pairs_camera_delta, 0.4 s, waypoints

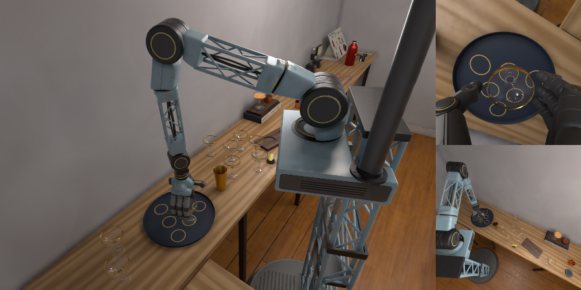R -145 277 1276, 5 81 58, -24 57 -78, 110, tips 0 -66 176, 30 64 178, 0 67 178, -30 64 178. Camera 1072, -5 -81 -58

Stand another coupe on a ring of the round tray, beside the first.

position x=-8 y=-19 z=-24 rotation rx=-0.1 ry=-0.8 rz=-0.6 grip=-3 thumb thumb_x=+0 thumb_y=+0 thumb_z=+0 index index_x=+0 index_y=+0 index_z=+0 middle middle_x=+0 middle_y=-3 middle_z=+0 ring ring_x=+0 ring_y=+0 ring_z=+0
